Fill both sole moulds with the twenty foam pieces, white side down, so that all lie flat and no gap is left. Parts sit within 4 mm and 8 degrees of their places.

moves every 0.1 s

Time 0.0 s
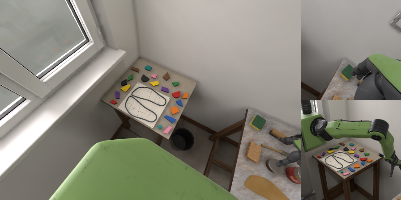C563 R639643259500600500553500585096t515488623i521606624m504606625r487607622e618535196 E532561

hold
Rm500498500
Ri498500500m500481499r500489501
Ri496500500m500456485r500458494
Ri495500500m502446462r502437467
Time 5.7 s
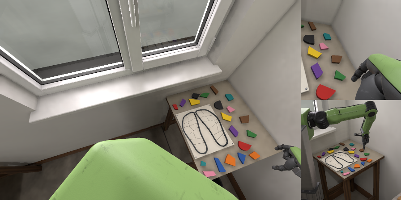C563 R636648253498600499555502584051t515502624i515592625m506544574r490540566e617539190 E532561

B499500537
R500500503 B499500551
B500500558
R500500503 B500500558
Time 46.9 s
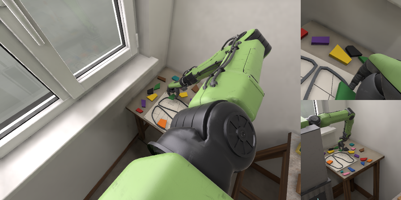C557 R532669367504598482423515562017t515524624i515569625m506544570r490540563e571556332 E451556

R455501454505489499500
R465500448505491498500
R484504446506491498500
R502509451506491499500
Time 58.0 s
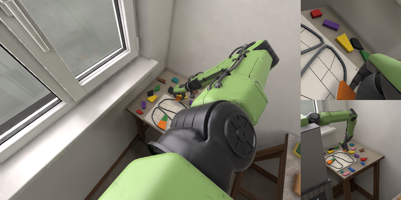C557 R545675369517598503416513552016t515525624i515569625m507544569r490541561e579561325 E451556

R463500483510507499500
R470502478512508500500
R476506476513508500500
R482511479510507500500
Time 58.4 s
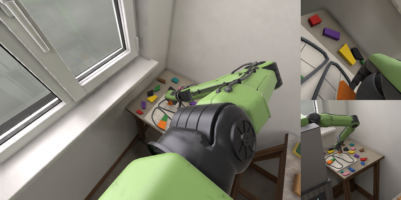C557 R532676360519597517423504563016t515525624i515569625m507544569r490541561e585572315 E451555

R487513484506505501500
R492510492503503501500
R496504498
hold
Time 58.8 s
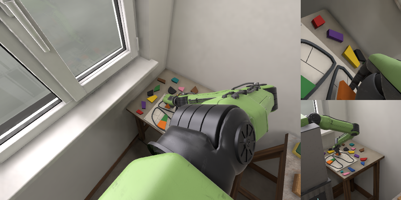C557 R530680357520596521425501566016t515525624i515569625m507544569r490541561e588585304 E451556

hold
hold
R500504500e500504500
R500510500e500510500
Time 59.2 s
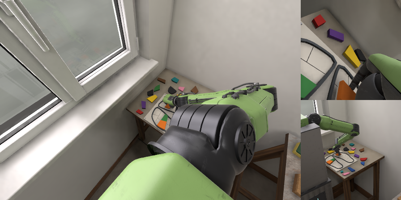C557 R530680357519596521425501566016t515525624i515569625m507544569r490541561e588585304 E451555

R500512500e500512501
R500508500e500508501
Re500503501
hold
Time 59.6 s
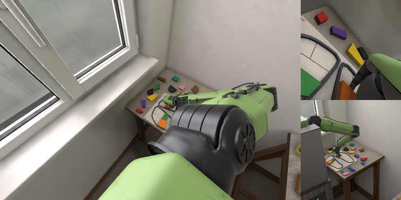C557 R530680357519596521425501566016t515525624i515569625m507544569r490541561e588585304 E451556

hold
hold
Rr500500499
R500499500t500502500i500498500
R500498500500500499500t500499500i500501500r500500501
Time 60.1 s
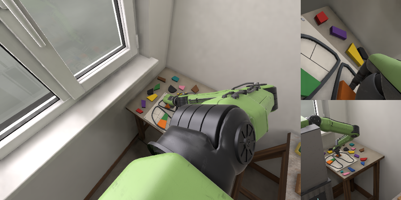C557 R530680357520596521425501566016t515525624i515569625m507544569r490541560e588585304 E451556

R500498500t500498500i500502500r500500501
R499498500t500497500i500503500
Rt500496500i500504500
Rt500496500m500500502r500500501
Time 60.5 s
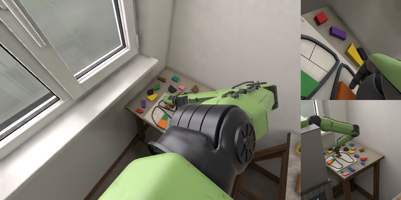C557 R530679357520596521425501566022t515521624i515573625m506544569r490541561e588584305 E451556

Rm500500504r500499503
Rm500500504r500499503
Rm500500503r500499503
Rr500500502
R500499500
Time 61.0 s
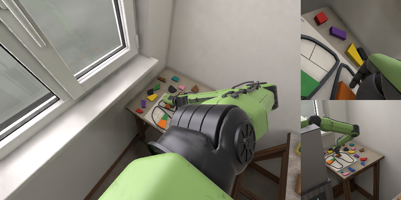C557 R530679357520596521425501566025t515519624i515574625m507543573r490540565e588584305 E451556

R500495500499500500500m500500501
R501490501498501499500
R502487507498504499500
R505487514498508500500t500497500i500503500
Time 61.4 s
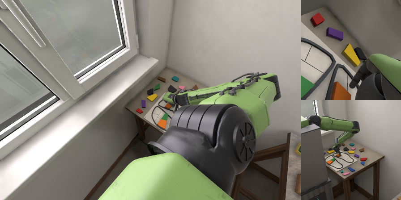C557 R530675358521596518427503568025t515519624i515574625m507543574r490540566e587577311 E451556

R514491522497513502500
R522495528497516504500t500496500i500503500
R528498531496519505500t500496500i500503500
R532499532496520507500
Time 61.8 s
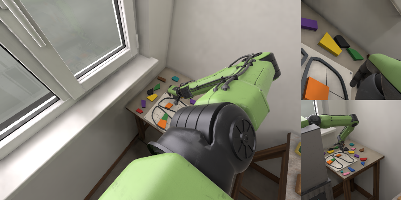C557 R537673367520598510441504581030t515516624i515578625m507543574r490540566e582566321 E451555

R538500534497522509500
R543499532497523510500
R540503521498520511500
R532507510500515510500
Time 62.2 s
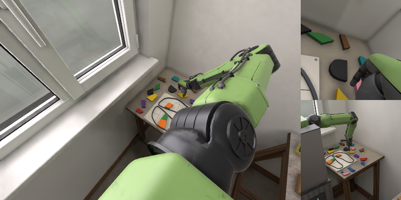C557 R556673382505600500473502596033t514514624i515579625m507543574r490540566e581565322 E451556

R518506502501509506500
R505502500
hold
hold
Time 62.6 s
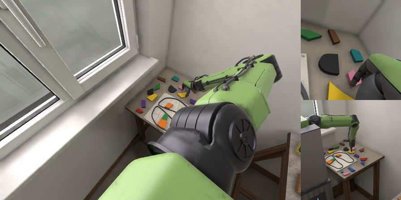C557 R560675382500600500481500598033t514514624i515579625m507543574r490540566e583568319 E451556

hold
R500504499e499504501
R500510499e499510501
R500513500e499513501
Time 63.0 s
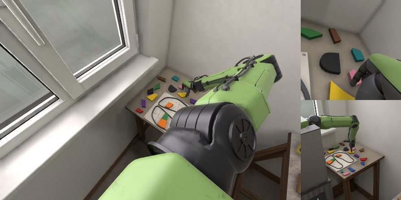C557 R560675382500600500481500598033t514514624i515579625m507543574r490540566e583568319 E451555

R500509501e499509501
Re499503501
hold
hold
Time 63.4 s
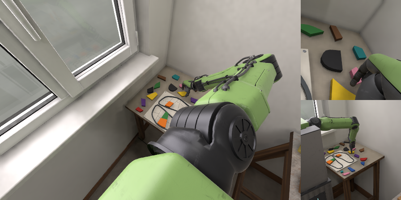C557 R560675382500600500481500598033t514514624i515579625m507543574r490540566e583568319 E451556

hold
hold
R499500499
hold
R499500499
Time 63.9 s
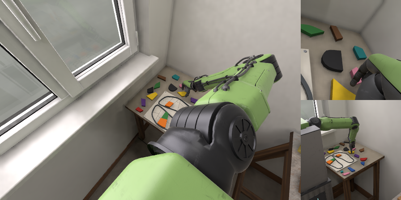C557 R560675382500600500481500598033t514514624i515579625m507543574r490540566e583568319 E451556

hold
hold
hold
R500501500
R500506500e499505502
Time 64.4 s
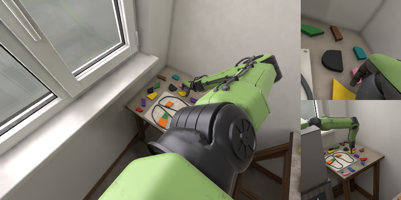C557 R560675382500600500481500598033t514514624i515579625m507543574r490540566e584569318 E451556

R500510500e498508503
R500509500e499508502
R499503500500499500500e499503501
Re499500501
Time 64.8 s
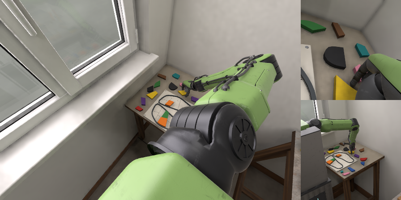C557 R560675382500600500480500598033t514514624i515579625m507543574r490540566e583568318 E451556

hold
hold
hold
Rt500506500i500495500
R500500500
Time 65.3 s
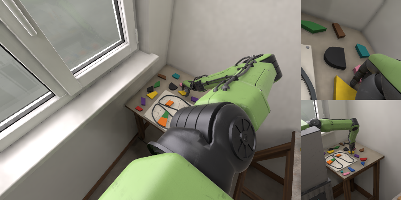C557 R560675382500600500480500598031t515515624i515578625m507543574r490540566e583568319 E451556

Rt500506500i500495500
Rt500504500i500495500
Rt500504500i500495500
Rt500504500i500495500
Rt501503499i501497499
Rt501504499i501496499m500500497r500500498
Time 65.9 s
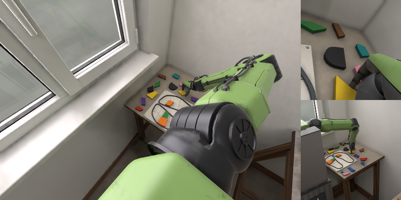C557 R560675382500600500480500598022t515521624i515572625m507543574r490540566e583568319 E451556

Rt501505499i501494499r500500497
Rm500500497r500500497
Rm500500497r500500497
hold
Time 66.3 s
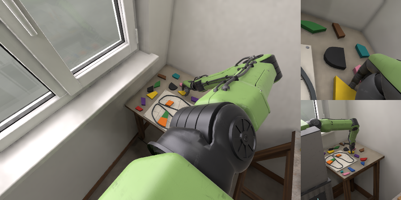C557 R560675382500600500480500598021t515521624i515571625m507544570r490540562e583568319 E451556

hold
R500498500
R500492500e499491501
R500484500e499483501
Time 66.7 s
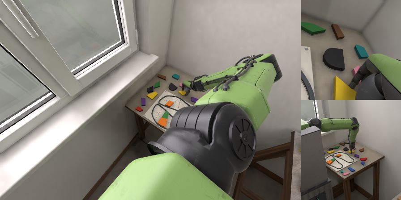C557 R560675382500600500480500598021t515521624i515570625m507543569r490540561e583569319 E451556

R500479499e499478502
R500479499e500479500
R500485499e500485500
hold
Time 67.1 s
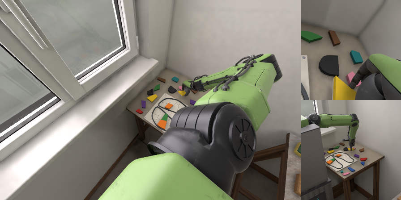C557 R560675382500600500480500598020t515521624i515570625m507543569r490540561e583568319 E451555

hold
hold
hold
hold
B500500502
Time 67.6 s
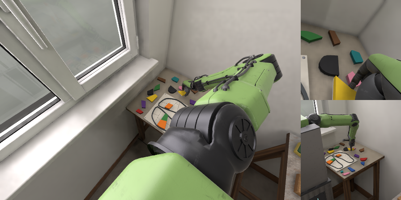C557 R560675382500600500480500598020t515521624i515570625m507543569r490540561e583568319 E451556

B500500512
B500500530
R498499500 B500500545
B500500550
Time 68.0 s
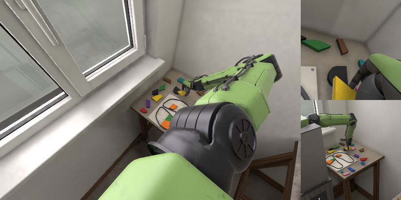C557 R559675382500600500480500598020t515521624i515570625m507543569r490540561e583568319 E451556

R498499500 B500500545
B500500530
hold
R503500499
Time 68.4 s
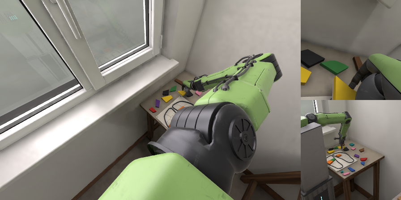C557 R560675382500600500480500598020t515522624i515570625m507543569r490540561e584568319 E451556

hold
hold
hold
R494497498500506499500
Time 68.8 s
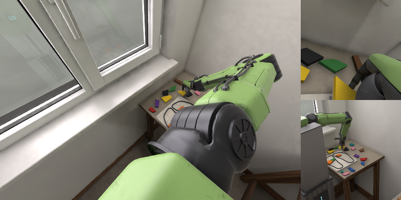C557 R560675382500600500480500598020t515522624i515570625m507543569r490540561e583568319 E451556

R489494494501513498500
R485495485502516498500
R485497475504516498500
R488498465504517499500
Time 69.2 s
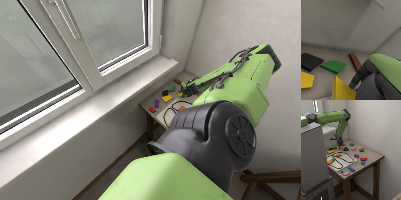C557 R554673376503600503502497600020t515522624i515570625m507543569r490540561e581563323 E451556

R492498456504518500500
R496498448503520501500
R499499441502522503500
R500500438500523503500
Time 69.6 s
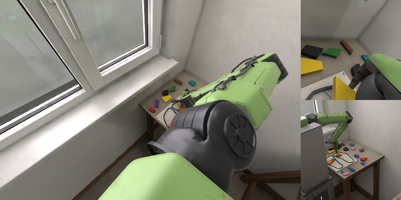C557 R551672354503600507533493594020t515522624i515570625m507543569r490540561e586568315 E451556

R499501438499524502500
R498502439498526502500
R498503441496526502500
R498509454496522502500
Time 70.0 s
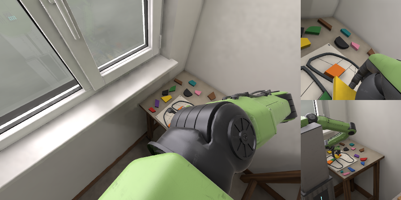C557 R551673328501600503566497575020t515522624i515570625m507543569r490540561e594585292 E451556

R498514469496518502500
R498511485498510501500
R499504496499503500500
hold
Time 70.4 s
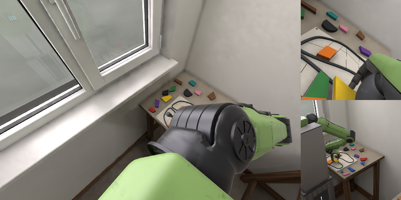C557 R550676320499600500578501563020t515522624i515570625m507543569r490540561e593595281 E451556

R500501500
hold
R500504499e500504500
R500508500e500509500
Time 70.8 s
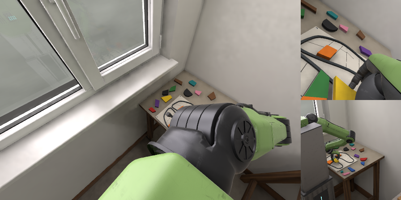C557 R550677320500600500578501563020t515522624i515570625m507543569r490540561e593595281 E451555

R500509500e500510500
R500505500
hold
hold
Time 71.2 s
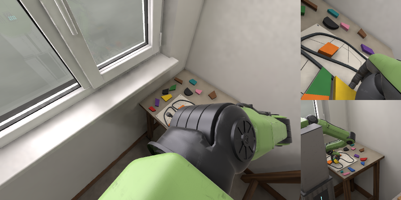C557 R550677319500600500578501563020t515522624i515570625m507543569r490540561e592595281 E451556

R497500503
R494500505
hold
R499500501
